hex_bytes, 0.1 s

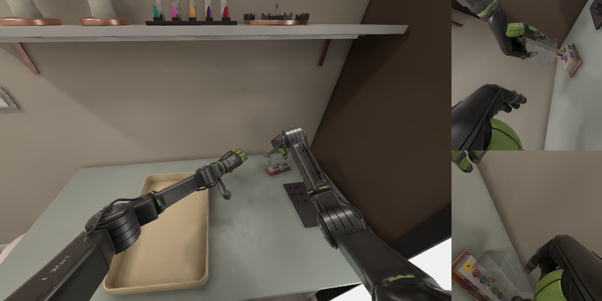R 267 499 599, 42 89 16, -36 0 93, 21, tips 15 21 124, 15 69 125, 6 45 63, -10 42 56, -22 42 51. L 46 533 563, 13 71 69, -80 49 -35, 96, tips 15 12 123, 21 -106 124, 4 -106 125, -13 -107 122, -28 -104 102. Base. Head -8 38. Camera 609, 0 62 78, 100 0 0

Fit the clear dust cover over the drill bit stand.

80B7F38117C37CE81FEFB800800800800800800800800800800800800800800800800800800800800800000800800800800800800800800800800800800800800800800800800800800
